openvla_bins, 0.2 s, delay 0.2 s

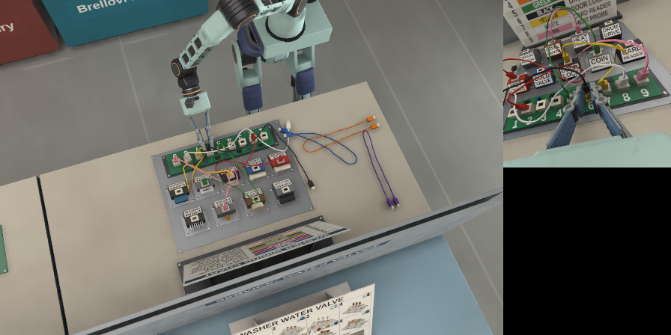R -161 -87 1625, 25 92 30, -95 30 -12, 15. Base. Camera 1550, 3 -37 -93

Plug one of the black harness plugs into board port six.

128 128 128 128 128 128 0 128 128 128
